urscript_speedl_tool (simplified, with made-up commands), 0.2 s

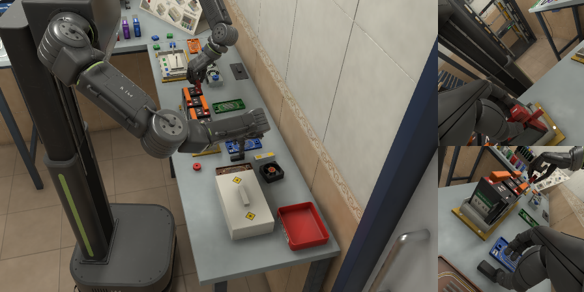R 71 923 959, 0 100 0, -26 0 96, 27, tips 12 20 104, 20 59 105, 5 59 105, -8 33 55, -17 32 50. L -72 854 1224, 0 100 0, 97 0 23, 13, tips 12 -26 105, 20 -51 105, 5 -51 105, -8 -34 52, -18 -34 47. Base. Camera 1886, 0 69 72, 100 -1 0

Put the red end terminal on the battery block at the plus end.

right: speedl(in_tool([0.000, 0.000, 0.000, 0.00, 0.00, 0.00]), a=5)
right: rq_move(171)
right: set_thumb([0.000, 0.000, 0.000])
right: set_index([0.000, 0.000, 0.000])
right: set_middle([0.000, 0.000, 0.000])
right: set_ring([0.000, 0.000, 0.000])
right: set_little([0.000, 0.000, 0.000])
left: speedl(in_tool([-0.001, 0.004, 0.030, 0.00, 0.00, -0.02]), a=5)
left: rq_move(227)
left: set_thumb([0.000, 0.000, 0.000])
left: set_index([0.002, -0.005, 0.003])
left: set_middle([0.000, 0.000, 0.000])
left: set_ring([0.000, 0.001, 0.005])
left: set_little([0.000, 0.000, 0.000])
set_base([0.000, 0.000, 0.00])
